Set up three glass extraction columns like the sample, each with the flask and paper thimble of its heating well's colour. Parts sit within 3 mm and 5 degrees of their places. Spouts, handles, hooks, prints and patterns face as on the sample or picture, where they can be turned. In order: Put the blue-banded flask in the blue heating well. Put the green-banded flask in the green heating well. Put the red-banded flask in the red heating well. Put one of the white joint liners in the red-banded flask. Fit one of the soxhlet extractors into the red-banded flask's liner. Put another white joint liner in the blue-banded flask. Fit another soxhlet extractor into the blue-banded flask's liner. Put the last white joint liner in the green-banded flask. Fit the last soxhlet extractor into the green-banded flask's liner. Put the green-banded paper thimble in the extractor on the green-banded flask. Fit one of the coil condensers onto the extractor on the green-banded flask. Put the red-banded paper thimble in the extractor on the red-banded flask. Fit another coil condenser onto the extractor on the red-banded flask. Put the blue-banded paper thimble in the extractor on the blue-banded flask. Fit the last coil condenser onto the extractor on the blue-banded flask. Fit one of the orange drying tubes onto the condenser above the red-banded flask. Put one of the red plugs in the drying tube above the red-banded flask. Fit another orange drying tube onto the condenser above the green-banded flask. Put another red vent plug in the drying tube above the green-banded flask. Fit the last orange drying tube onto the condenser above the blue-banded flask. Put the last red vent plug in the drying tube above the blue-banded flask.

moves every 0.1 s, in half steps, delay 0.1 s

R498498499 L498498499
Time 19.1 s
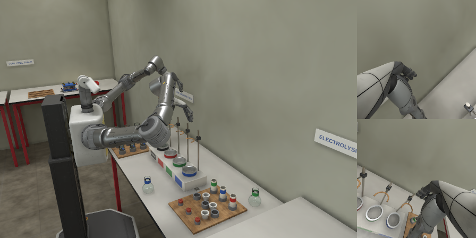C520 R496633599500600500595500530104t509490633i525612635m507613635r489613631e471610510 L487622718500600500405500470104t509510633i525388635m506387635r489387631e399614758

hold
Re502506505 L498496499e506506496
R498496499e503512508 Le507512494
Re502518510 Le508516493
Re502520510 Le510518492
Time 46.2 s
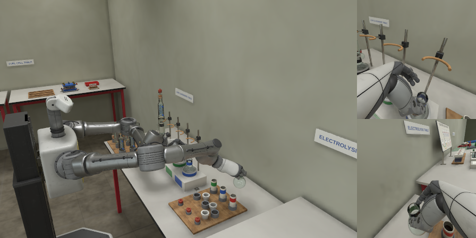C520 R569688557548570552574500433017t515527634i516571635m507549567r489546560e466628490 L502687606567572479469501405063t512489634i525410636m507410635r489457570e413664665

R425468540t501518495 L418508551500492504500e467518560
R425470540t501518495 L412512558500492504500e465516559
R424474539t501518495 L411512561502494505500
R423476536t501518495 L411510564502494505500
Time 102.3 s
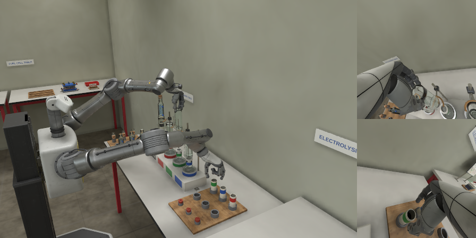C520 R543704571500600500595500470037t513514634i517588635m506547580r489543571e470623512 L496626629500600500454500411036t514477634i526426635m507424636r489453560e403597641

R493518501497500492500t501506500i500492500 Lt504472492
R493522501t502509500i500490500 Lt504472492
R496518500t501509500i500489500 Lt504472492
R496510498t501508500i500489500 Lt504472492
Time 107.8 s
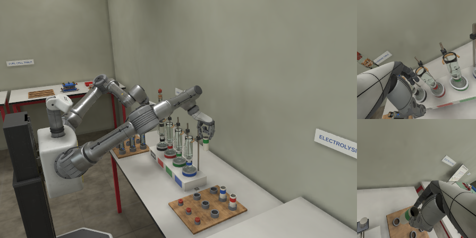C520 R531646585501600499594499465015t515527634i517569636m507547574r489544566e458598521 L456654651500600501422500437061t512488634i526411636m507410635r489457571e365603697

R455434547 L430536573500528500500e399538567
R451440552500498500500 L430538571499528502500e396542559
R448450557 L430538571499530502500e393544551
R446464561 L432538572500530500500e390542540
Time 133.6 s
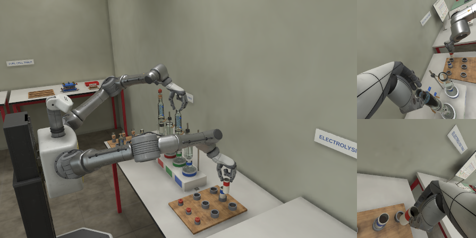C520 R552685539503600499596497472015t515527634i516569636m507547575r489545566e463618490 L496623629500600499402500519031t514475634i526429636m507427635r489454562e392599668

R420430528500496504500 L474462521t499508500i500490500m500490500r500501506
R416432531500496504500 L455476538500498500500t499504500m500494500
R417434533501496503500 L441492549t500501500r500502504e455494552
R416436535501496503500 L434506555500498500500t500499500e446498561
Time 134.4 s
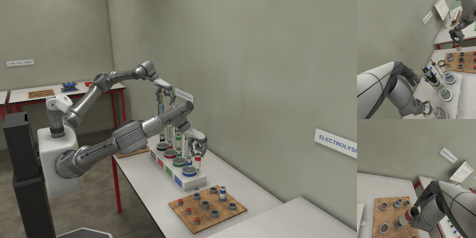C520 R518658553501600500598499479015t515527634i516569636m507547575r489545566e451604481 L475621646501600500402501518050t513483634i526416636m507416635r489457571e375597686

R427442556499494502500e491466529 L437544547499498502500
R428444563499494502500e495468538 L441548545
R432446567499494502500e497466547 L441552545
R438450572499494502500e498466555 L443552544502500501500
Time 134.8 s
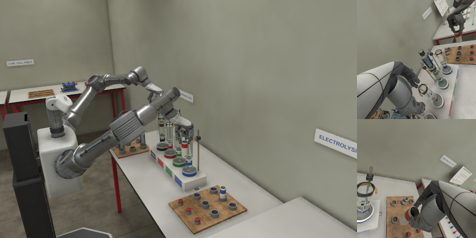C520 R501644568500600500599500483015t515527634i516569636m507547575r489545566e448594488 L460633657500600499401501517050t513483634i526416636m507416635r489457571e357603700

R441452576500492500500e497468561 L445554545
R444452580502492501500e496468564 L447552546
R444454580502494501500 L446552547499498502500
R448456581500494500500 L450552549
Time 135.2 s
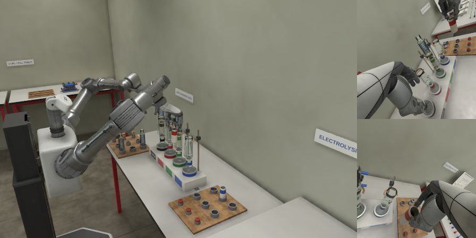C520 R488634585500600500599500488015t515527634i516569636m507547575r489545566e446586502 L449645668500600500401500516050t513483634i526416636m507416635r489457571e344609708

R451460583500492500500 L452550553
R457462588500492500500 L455548556500498500500
R465468592500494500500 L458548560
R474474596502494501500e488486594 L463548562500498500500
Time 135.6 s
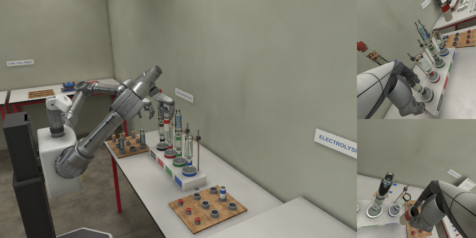C520 R480627602500600500600500493015t515527634i516569636m507547575r489545566e445582514 L440655678500600500401500515050t513483634i526416636m507416635r489457571e334614712

R484482599502492501500 L467548564500496500500
R492488600501492498500 L471546566e462518506
R501496600501494498500 L474544567500496500500e467516504
R509502602503494499500 L479544567e473518505
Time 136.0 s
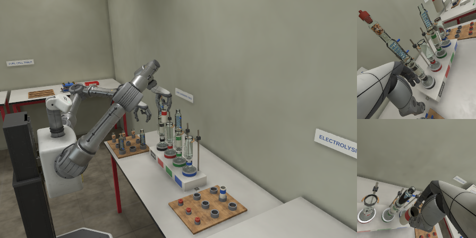C520 R477623624500600499600500498015t515527634i516569636m507547575r489545566e442581535 L433666693501600500401501513050t513483634i526416636m507416635r489457571e323619714

R514508600503494499500 L481548566502496501500
R516516596503494499500 L483550563502494501500
R517524590503494499500 L485550555
R515534574501494498500 L490548540500498500500
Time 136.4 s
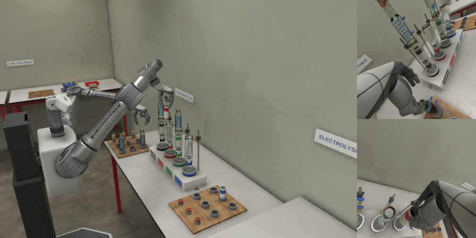C520 R479626647499600499600501503015t515527634i516569636m507547575r489545566e439587558 L429677708500600500400500509050t513483634i526416636m507416635r489457571e317624715

R512538553 L494542522500498500500
R508534524 L497528507
R504522502504498497500 L499514497
R501508494
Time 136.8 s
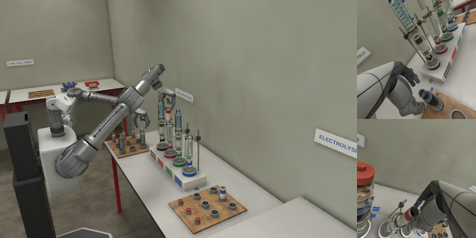C520 R482634657500600500600500505015t515527634i516569636m507547575r489545566e439595570 L429686713500600499400500508050t513483634i526416636m507416635r489457571e315627716

hold
hold
hold
hold
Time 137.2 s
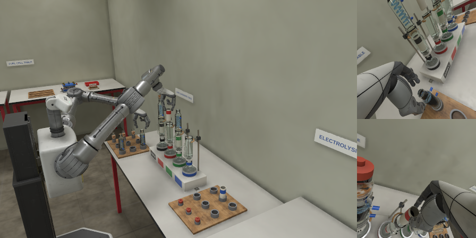C520 R482634657500600500600500505015t515527634i516569636m507547575r489545566e439594570 L428686713500600499400500508050t513483634i526416636m507416635r489457571e315627716

L500498496
R500500491 L503498495
R502500492 L503498495
hold
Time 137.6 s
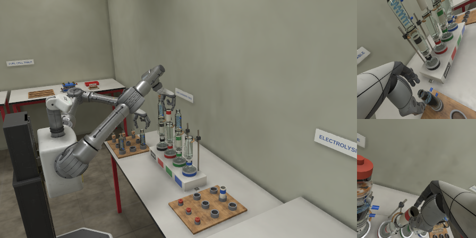C520 R482635657500600500600500505015t515527634i516569636m507547575r489545566e439594569 L429686712500600499400500508050t513483634i526416636m507416635r489457571e316627716

hold
hold
R495500496501500494500 L499514497t500497500i500503500m500503500
R494504495503500488500 L497528496503498499500t501495500i500506500m500505500
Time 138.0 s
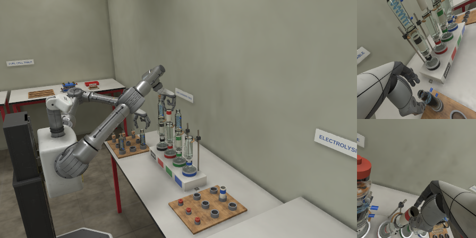C520 R482635657501600500600499505015t515527634i516569636m507547575r489545566e439594569 L429686712500600500400500508050t513483634i526416636m507416635r489457571e316627716

R495508496 L497530496m500505500
R497514496 L499522497500500500500t501496500i500506500m500505500
R499526497 L501512498t501496500i500506500m500505500
R499536497 Li500506500m500505500
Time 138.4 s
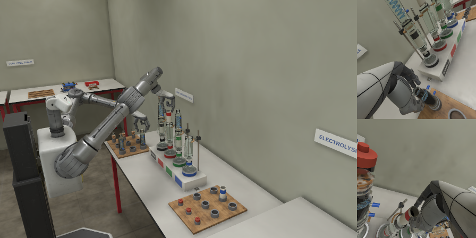C520 R482639657505600502600495505015t515527634i516569636m507547575r489545566e440594567 L429693712500600500400500508036t514477634i526425636m507423635r489457571e316629717

R499542497 Lt501497500i500506500m500505500
R499542497 Lt501497500i500506500m500505500
R497540496 Lt501496501i500506500m500505500
R497538496 L499498497i500506500m500505500
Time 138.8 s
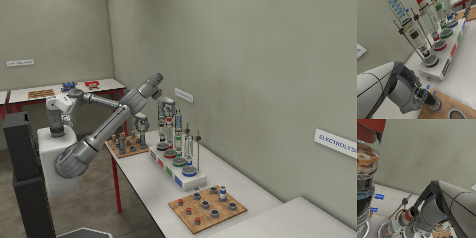C520 R482647657505600502600494505015t515527634i516569636m507547575r489545566e442596567 L429693712500600500400500508027t515473634i526432636m507429636r489457571e316629717

R499530497 Lt501496500i500506500m500506500
R499520497 Lt501494500i500506500m500506500
Lt500498500i499501500m500506500
Lt501493498i499505498m500503498
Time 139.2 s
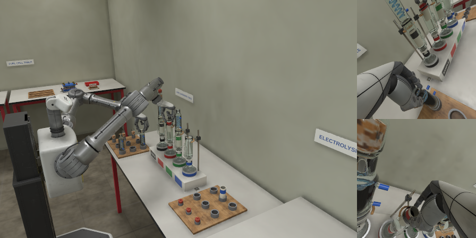C520 R482653657505600502600495505015t515527634i516569636m507547575r489545566e444598567 L429693712500600500400500508019t515471635i527437637m507435636r489457571e316629717

Lt502482494i498509496m499507496r500499498
Lt503473491i497513495m499510494r500500497
R500498496501500498500t500504500i501495499 Lt502475492r500500497
Rt500501500i500498500 Lt502476492r500500497
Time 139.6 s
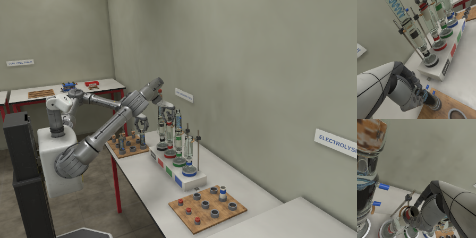C520 R482653657505600502600494505015t515527634i516569636m507547575r489545566e444598567 L429693712500600500400500508016t515469634i526437636m507436635r489457569e316629717

Rt500500499i500501500 Lt502476492i498513495r500500497
Rt500500499 Lt502476492r500500497
Rt500499500i500501500 Lt502476492r500499497
Ri500501500 Lt502477492r500499497
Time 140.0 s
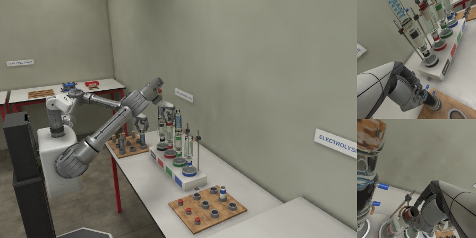C520 R482653656506600502600494505017t514525634i517570636m507547574r489545566e444598567 L429693712500600500400500508016t515469634i526437636m507436635r489456565e316629717

Rt499497500i499503499 Lt502476492r500499497
Rt499494500i499508499m500500502r500500502 Lt502477492
Rt499492500i500512500r500499503 Lt501477492r500499498
Rt499492500i500511500m500499504r500499504 Lt501477492
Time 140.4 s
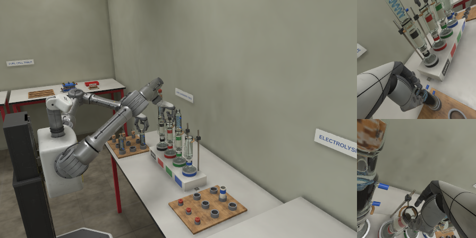C520 R482653656506600502600494505025t514521634i516576636m507547576r489544567e444598567 L429693712500600500400500508016t515468634i526437636m507436635r489455562e316629717

Rt499496500i500506500m500500502r500499503 Lt501477492r500498499
Rt500499500m500500503r500500502 Lt501477492
Rt500501500 Lt501477493
Rt500502500r500500501 Lt501477493
Rt500502500 Lt501477492
Lt501476492
Rt500501500 Lt501476492
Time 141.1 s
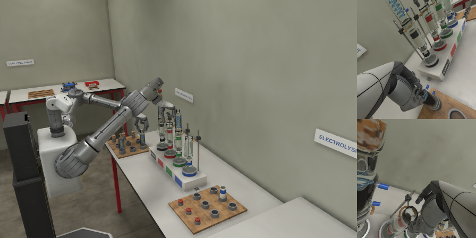C520 R482653656506600502600494505032t513517634i516584636m507547580r489543571e444598567 L429693712500600500400500508016t515469634i526437636m507436635r489453560e316629717

Lt501477493
Lt501477492
R499496497t500498500i500502500 Lt501477492
R499480497t499495500i500505500 Lt501477493
R497464496t499492500i500508500 Lt501477493
R497456496t498490500i500510500 Lt501477493
R499458497t498489500i500511500 Lt501476492
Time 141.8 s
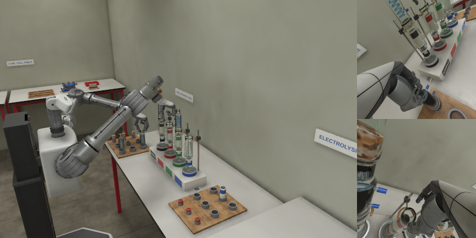C520 R482650656506600502600494505039t512513634i516589636m507547580r489543571e443596566 L429693712500600500400500508016t515469634i526438636m507436635r489453560e316629717

R499474497t498489500i500511500 Lt501476492
R499490497t498489500i500511500 Lt500476492
Rt498490499i500510499 Lt500477492
Rt499491499i501508499 Lt500477492
